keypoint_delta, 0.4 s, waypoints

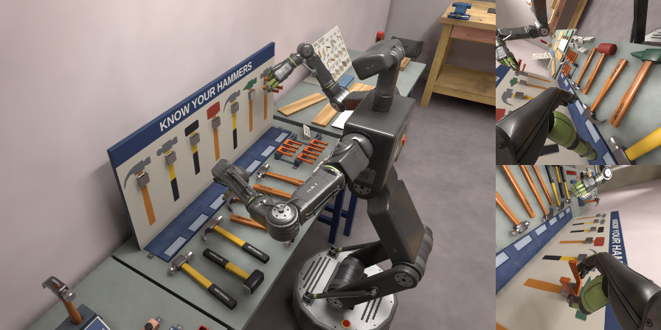R 92 818 1613, -55 76 34, -52 0 -85, 40, tips 15 19 124, 24 75 125, 7 75 125, -10 42 56, -22 41 51. L -67 982 1083, -26 94 23, -67 0 -74, 96, tips 15 12 123, 21 -106 124, 4 -106 125, -13 -107 122, -28 -104 102. Base. Camera 1186, -1 62 78, 100 2 0

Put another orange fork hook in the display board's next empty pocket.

R446476508491499487507499513t503528492i498485497m500486496r500500500l501499501 L500500500500500499500500499 B500500500
